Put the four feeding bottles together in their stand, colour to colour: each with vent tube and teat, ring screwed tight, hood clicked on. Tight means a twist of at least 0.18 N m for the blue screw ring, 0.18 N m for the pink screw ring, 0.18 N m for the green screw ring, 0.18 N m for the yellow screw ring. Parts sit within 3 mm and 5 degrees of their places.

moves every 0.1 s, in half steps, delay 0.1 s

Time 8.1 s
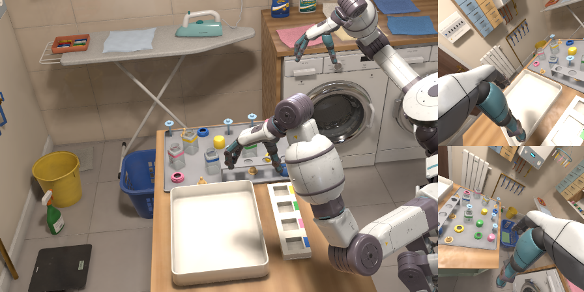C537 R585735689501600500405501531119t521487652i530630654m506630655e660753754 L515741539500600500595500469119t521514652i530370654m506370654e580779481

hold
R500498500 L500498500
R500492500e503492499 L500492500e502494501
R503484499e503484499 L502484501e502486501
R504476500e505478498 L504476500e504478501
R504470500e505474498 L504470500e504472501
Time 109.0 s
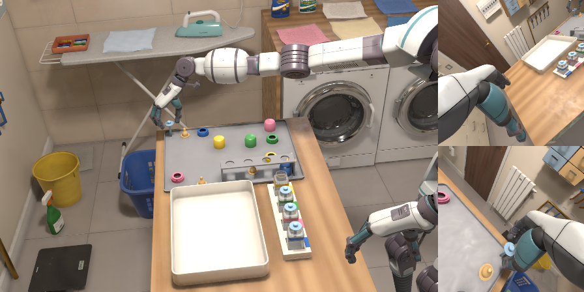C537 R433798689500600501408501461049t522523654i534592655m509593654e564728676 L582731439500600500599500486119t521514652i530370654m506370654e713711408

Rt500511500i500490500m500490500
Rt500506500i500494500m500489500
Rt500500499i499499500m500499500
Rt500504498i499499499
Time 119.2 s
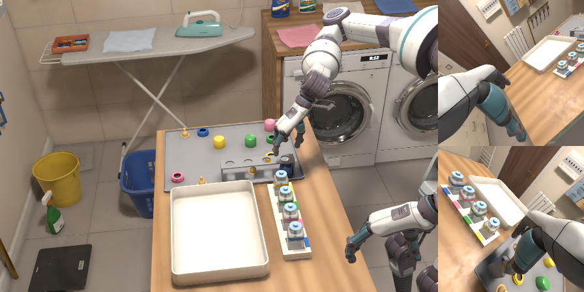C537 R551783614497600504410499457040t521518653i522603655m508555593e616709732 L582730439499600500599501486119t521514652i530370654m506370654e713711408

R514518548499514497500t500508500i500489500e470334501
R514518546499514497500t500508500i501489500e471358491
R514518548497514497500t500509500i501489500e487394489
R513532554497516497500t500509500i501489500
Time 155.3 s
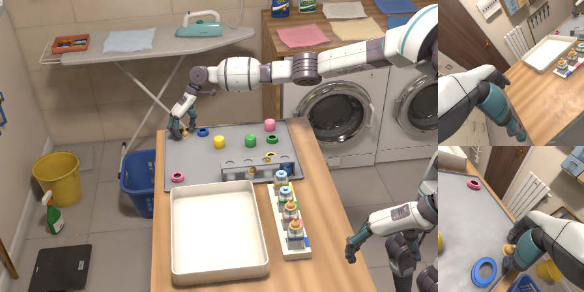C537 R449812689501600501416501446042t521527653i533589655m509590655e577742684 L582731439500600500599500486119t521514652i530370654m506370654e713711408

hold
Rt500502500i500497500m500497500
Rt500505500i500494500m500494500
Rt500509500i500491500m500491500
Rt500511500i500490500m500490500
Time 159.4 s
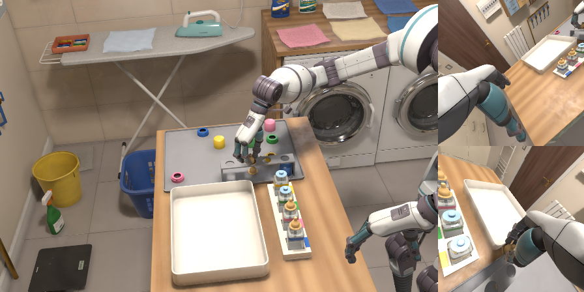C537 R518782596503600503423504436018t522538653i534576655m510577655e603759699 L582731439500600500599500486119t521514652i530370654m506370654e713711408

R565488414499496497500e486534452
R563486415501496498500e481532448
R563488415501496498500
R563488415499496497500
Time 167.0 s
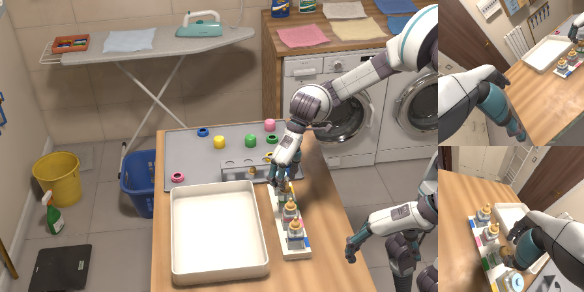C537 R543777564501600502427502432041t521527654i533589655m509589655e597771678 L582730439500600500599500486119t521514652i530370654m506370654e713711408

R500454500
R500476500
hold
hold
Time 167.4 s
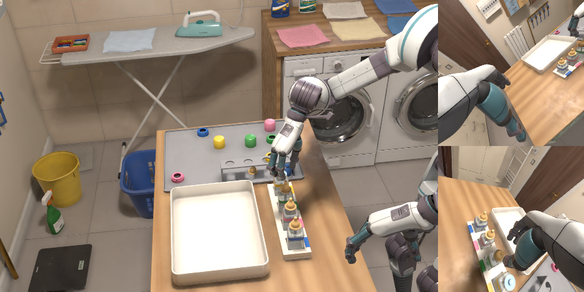C537 R543767564501600502427502432041t521527654i533589655m509589655e592768676 L582731439500600500599500486119t521514652i530370654m506370654e713711408

hold
Rt500498500i500502500m500499499
Rt500490502i498512502m499489494
Rt500476502i495523502m498473473
Rt500466499i491532499m499467451
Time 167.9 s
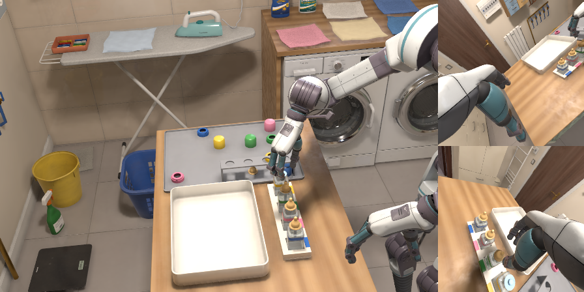C537 R543767564501600502427502432051t521517655i531602657m507576646e592768675 L582731439500600500599500486119t521514652i530370654m506370654e713711408

Rt501471497i492526497m501478451
Rt500481496i493517495
Rt500491498m501500486
Rm501500494
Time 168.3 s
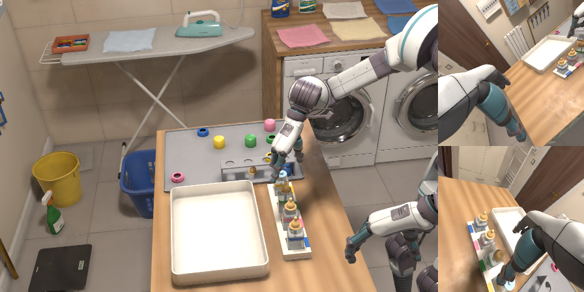C537 R543767564501600502427502432082t521487652i522625654m508554597e592768675 L582731439500600500599500486119t521514652i530370654m506370654e713711408

hold
Rm500500498
R498502506498502499500t500507501i499497500
R492506521497508497500t500511501i499494500
R484514541494514493500t500513501i500492500
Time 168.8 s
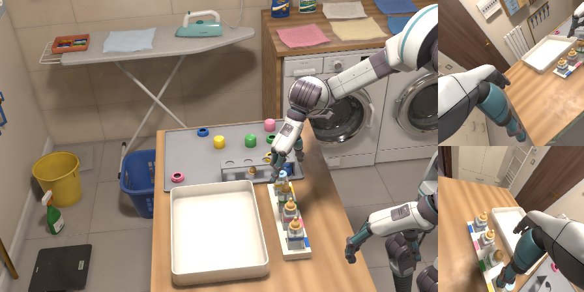C537 R542768565502600501426502433077t521490652i521621655m509554593e593768677 L582731439500600500599500486119t521514652i530370654m506370654e713711408

R475522565488522491500t500512501i500494499
R470528583486530491500t500511500
R469530591485534490500t500511500i500495499
R472530590484534492500t500511500i500493500
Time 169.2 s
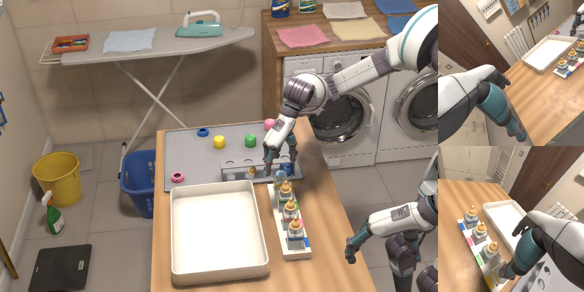C537 R537772578508599492415503447058t521505653i521612655m508554593e604768690 L582731439500600500599500486119t521514652i530370654m506370654e713711408

R470532589481532493500t500511500i500491500e579508556
R469532591483532494500t500511500i500490500
R471534592483534494500t500510500i500490500
R471532592482534495500t500509500i500490500
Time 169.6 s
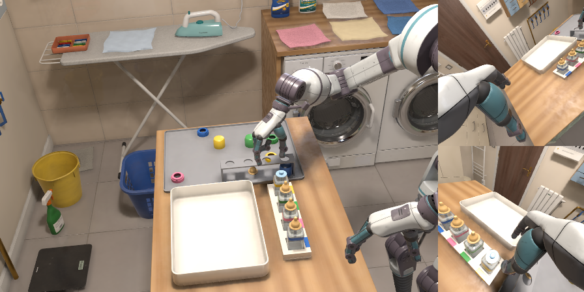C537 R531779597510597477405503468039t521518653i521601655m508554593e621770701 L582731439499600500599501486119t521514652i530370654m506370654e713711408

R472534590482532497500t500509500i501490500
R472534590481532499500t500499500i500497500
R474534591481534499500t501509498i502488498m500500498
R475540589483534500500t500499500i500497500m500500501
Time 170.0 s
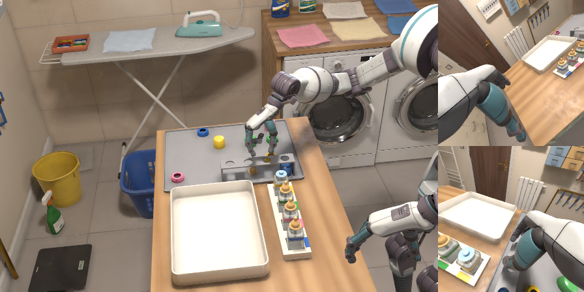C537 R525785616505592461400502492028t521525653i522592655m509554593e638773704 L582731439499600500599501486119t521514652i530370654m506370654e713711408

R476554579484530502500t500503500i500497500m500500501
R479568560487524501500t500506499i500493499m500500499
R487570529493514502500t500499500i500499500m500500499
R493556502499506502500t500499500i500501500m500500501
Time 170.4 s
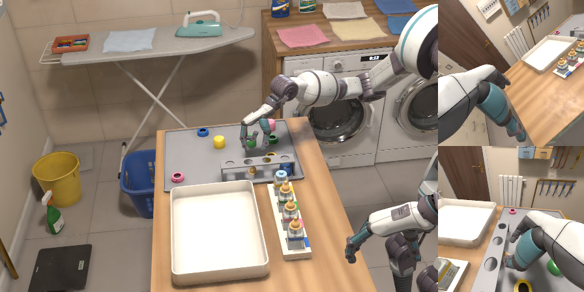C537 R520797630497587450401502511018t522531652i523584654m509554592e650780701 L582731439499600500599500486119t521514652i530370654m506370654e713711408

R498532493t500497501m500500501
Rm500500501
R501500498
hold
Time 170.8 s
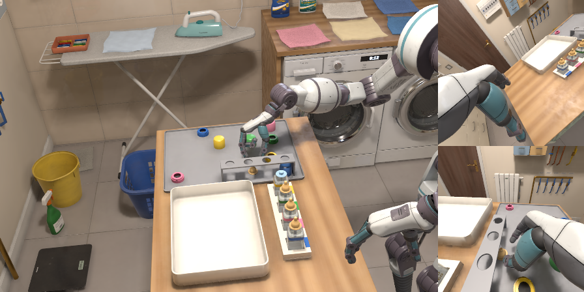C537 R519802630495587451401502512022t521528653i522587655m509554593e651781699 L582731439500600500599500486119t521514652i530370654m506370654e713711408

R500504496
R497514486
R493526478499500502500
R494532476
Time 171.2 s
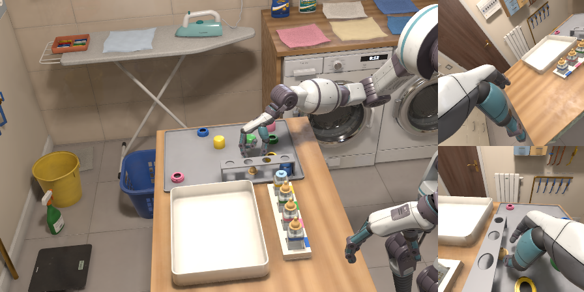C537 R519804628495587451401501512022t521528653i522587655m509554593e651783697 L582731439500600500599500486119t521514652i530370654m506370654e713711408

R498534478
R496532481
R498528484
R499516491
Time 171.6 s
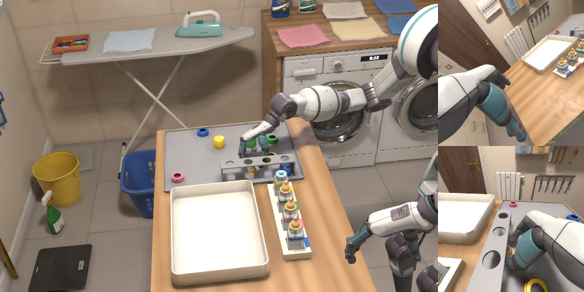C537 R518811624495587450401501512022t521528653i522587655m509554593e651786693 L582731439500600500599500486119t521514652i530370654m506370654e713711408

R500506496
R501502498
hold
Rt500503500i500498500
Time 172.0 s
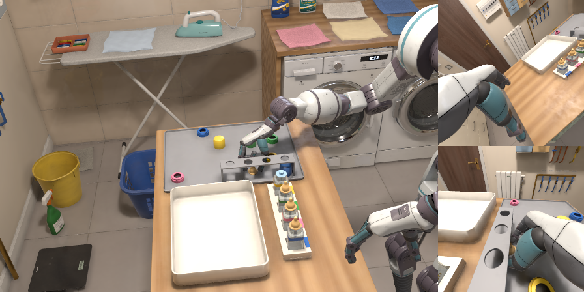C537 R518813623494587450401501512022t522528653i522587655m509554593e651786693 L582731439500600500599500486119t521514652i530370654m506370654e713711408

Rt500506500i501495500
Rt500509500i501492500
Rt500511500i501490500
Rt500501500i500499500
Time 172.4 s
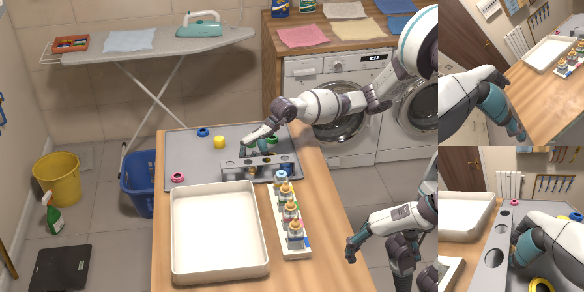C537 R518813623494587450401501512011t522536653i523580655m509554593e651786693 L582731439500600500599500486119t521514652i530370654m506370654e713711408

Rt500502499i500498499m500500497
R499498502m500499496
R502490511t500505499i501495499
R504480523m500500496
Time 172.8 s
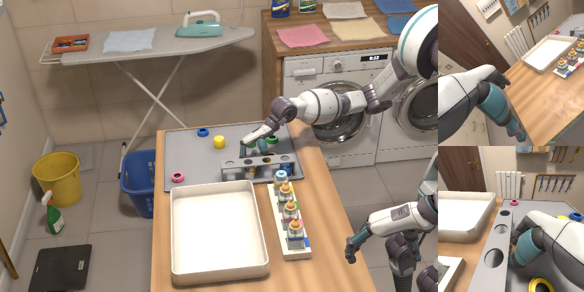C537 R518812623494587450401501512010t522536653i523580654m509554590e651786693 L582731439500600500599500486119t521514652i530370654m506370654e713711408

R504476534i500496500
R505478538m500501497
R506484534
R503488527
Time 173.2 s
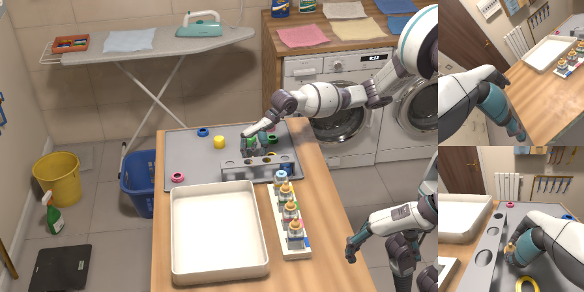C537 R519807631494587450401501512010t522537653i523580655m509554586e653782698 L582731439500600500599500486119t521514652i530370654m506370654e713711408

R501492515
hold
hold
R502476494500498500500
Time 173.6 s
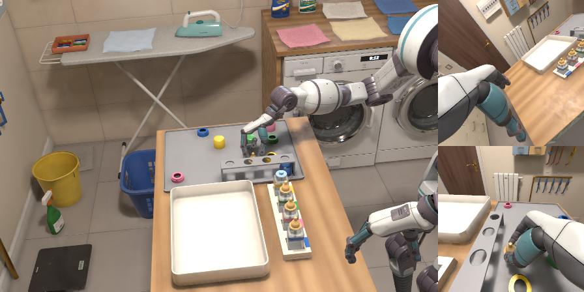C537 R519806633494587450401501512010t522537653i523580655m509554586e653781700 L582731439500600500599500486119t521514652i530370654m506370654e713711408

R504448489500496500500i501495499m500500499
R507422481500492500500t500505499
R513414473500488500500
R520426452500480500500m500500499
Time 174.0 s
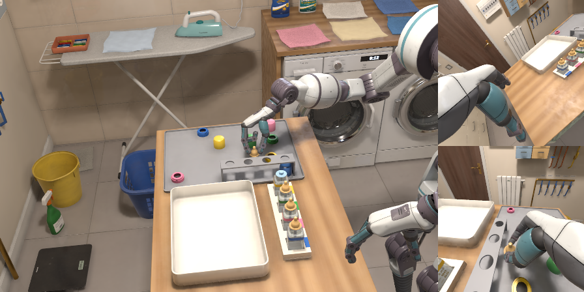C537 R521792629497587450400500507010t522537653i523579655m509554585e649777703 L582730439500600500599500486119t521514652i530370654m506370654e713711408

R528448433500472500500m500500498
R531464424498466499500e461484507
R532470422498464499500
R533472420498466499500
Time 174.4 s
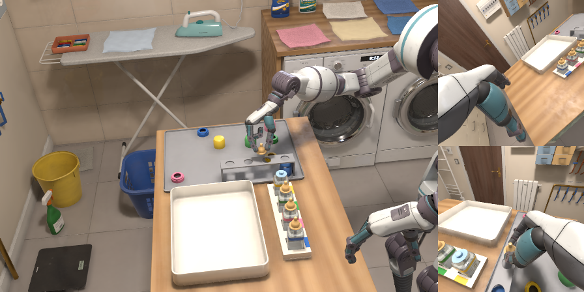C537 R527784616506587450401500488010t521537653i524579655m509555583e643774705 L582731439500600500599500486119t521514652i530370654m506370654e713711408

R535472421498466499500
R535470421498466499500
R533474420498466499500
R530486422498466499500
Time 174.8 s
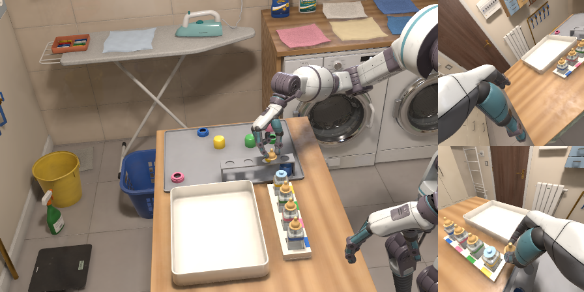C537 R536777597519587454408500462010t521537653i524579655m509554583e630770704 L582730439500600500599500486119t521514652i530370654m506370654e713711408

R529500430498468499500e457506473
R520516448498478499500
R512528468498488499500
R505522487498494499500
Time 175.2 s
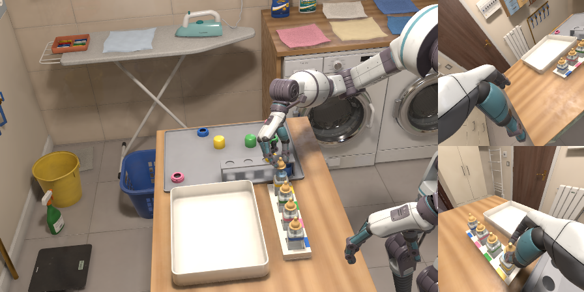C537 R540779587527587457415500447010t521537653i524579655m509554583e624771701 L582731439500600500599500486119t521514652i530370654m506370654e713711408

hold
hold
hold
hold
R501510498
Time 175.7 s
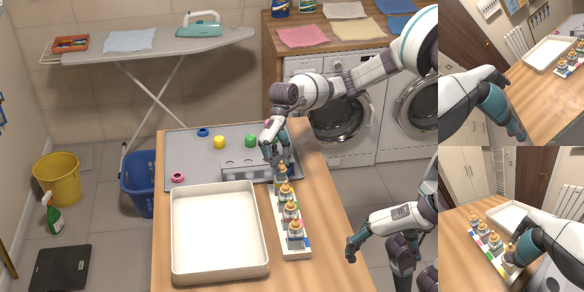C537 R541781586527586457416500446010t521537653i524579655m509554583e624772700 L582731439500600500599500486119t521514652i530370654m506370654e713711408

R499518497
R498522499502500501500
R500520500
R500514500
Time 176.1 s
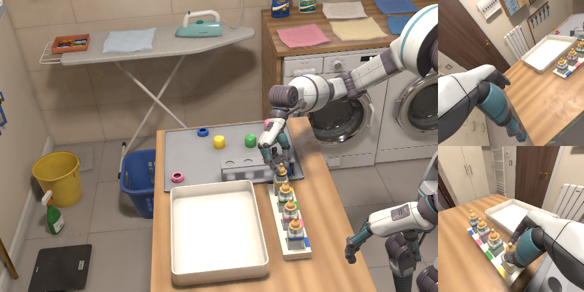C537 R541784586527586458416500446010t521537653i524579655m509554583e625773699 L582731439500600500599500486119t521514652i530370654m506370654e713711408

hold
hold
R500500500
Rt501504499i500496499
Rt500501500i500499500
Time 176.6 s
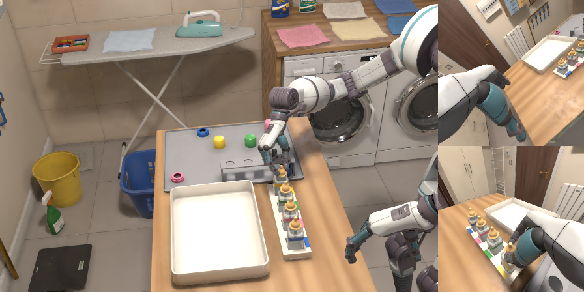C537 R541785586527587458416500446010t521537653i524579655m509554583e626773699 L582731439500600500599500486119t521514652i530370654m506370654e713711408

Rt500499500i500501500
hold
Rt500499500i500501500
Rt500499500i500501500
Rt500497500i500503500
Rt500495500i499505500
Rt500497500m500500502
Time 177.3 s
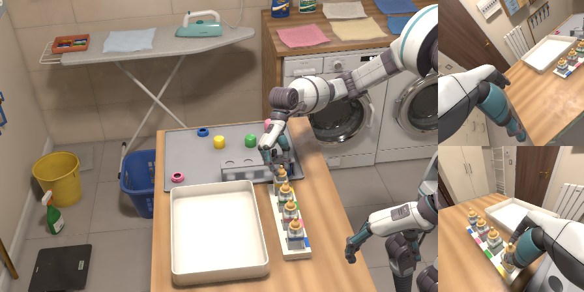C537 R541785586527587458416500446014t521534653i523582655m509554583e626773699 L582731439500600500599500486119t521514652i530370654m506370654e713711408

Ri499502500m500500506
R500496500m500500503
R500480500t500497500i500502500m500500503
R500458500m500500503
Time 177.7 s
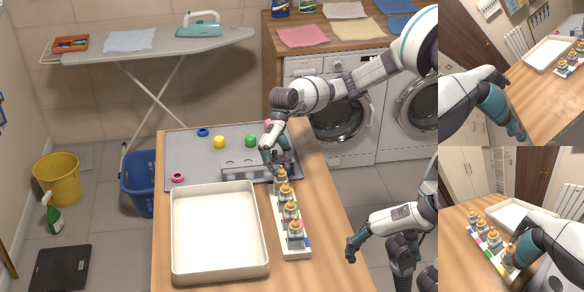C537 R541785586527587458416500446018t521531653i522586655m509554587e625773699 L582731439500600500599500486119t521514652i530370654m506370654e713711408

R500440500
R500432500t500499500m500500503
R500438500m500500503
R500454500
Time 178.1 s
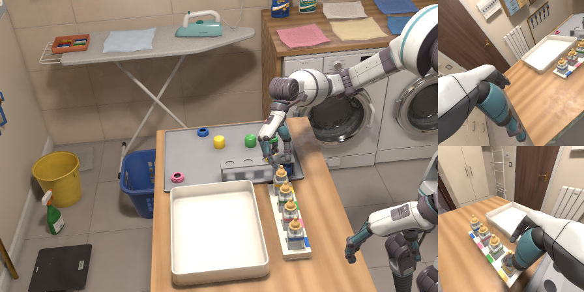C537 R541772586527587458416500446022t521529653i523588655m509554591e619769701 L582730439500600500599500486119t521514652i530370654m506370654e713711408

R500476500
hold
hold
hold
hold
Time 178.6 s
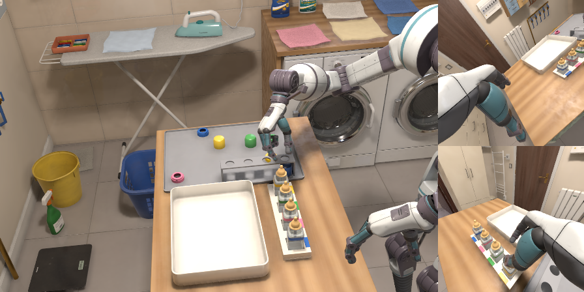C537 R541768586527587458416500446022t521529653i523588655m509554592e618768701 L582731439500600500599500486119t521514652i530370654m506370654e713711408

Rt500496501i500506501m499500505
Rt500483502i500520501m498505525
Rt500468501i501531500m497531551
Rt501465498i504529498m498558553
Rt501473496i504518498m499569535
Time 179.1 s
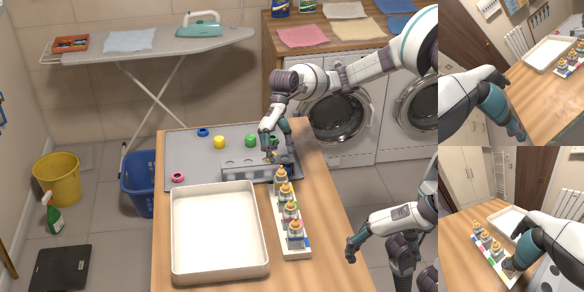C537 R541768586527587458416500446064t521506656i523613656m507568633e618768701 L582731439500600500599500486119t521514652i530370654m506370654e713711408

Ri506512498
Rm500524501
hold
hold
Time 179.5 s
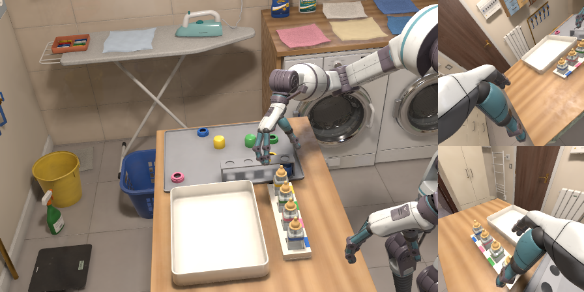C537 R541768586527587458416500446119t522487652i529628654m506627655e618768701 L582731439500600500599500486119t521514652i530370654m506370654e713711408

hold
R486506520501500503500t500509502i500495501m500496500e507500505
R470514544505502504500t500513502i500491501m500493500e512492513
R455522568509504505500t499515501i500489500m500490500
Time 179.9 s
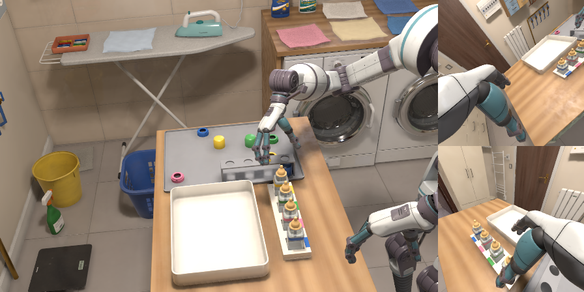C537 R539769588526587459416499446116t522490653i530626655m506628654e619767702 L582731439500600500599500486119t521514652i530370654m506370654e713711408

R443526581510504506500t499512500i500490500m500489500
R438530588510504506500t499510500i500490500m500489500
R438530590512504507500t500510500i500490500m500489500
R438528588512506507500t500511500i500489500m500489500
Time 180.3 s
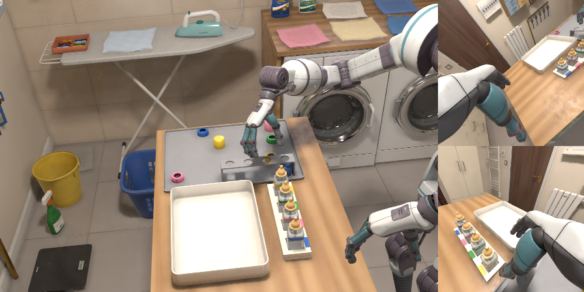C537 R527774606521591464414500448087t521506653i530612655m506614654e621762708 L582731439500600500599500486119t521514652i530370654m506370654e713711408

R440530589512506507500t500510500i500489500m500489500
R440530589512506507500t500503500i500495500m500489500e501484515
R438528590514504508500t500502500i500495500m500495500e496484511
R438528588514504508500t500502500m500496500
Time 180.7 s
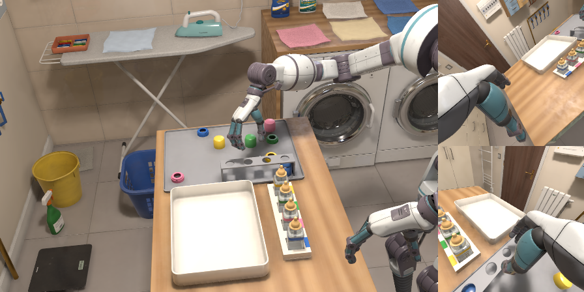C537 R514781625516594471413500451065t521515653i530601655m506601654e621758711 L582731439500600500599500486119t521514652i530370654m506370654e713711408

R438526588512506507500t500501500m500499500
R440532589513506505500t501510499i500493499m500496499
R438530590512506507500t500501500i500499500m500499500
R438530588514504508500t500505500i500497500m500498500
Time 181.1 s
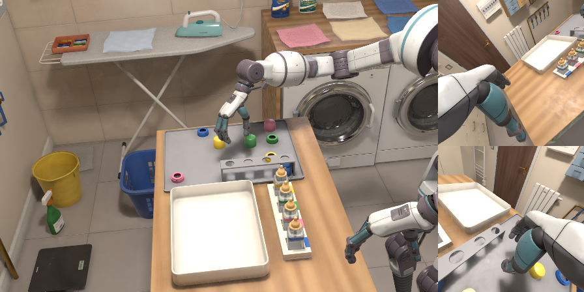C537 R500787644511597479411501454056t522520653i530596654m506598654e618754713 L582731439500600500599500486119t521514652i530370654m506370654e713711408

R438532588514504508500t500496500i500503500m500501500
R438530588512506507500i500502500m500501500
R438530588512506507500t500497500
R438530588515504506500
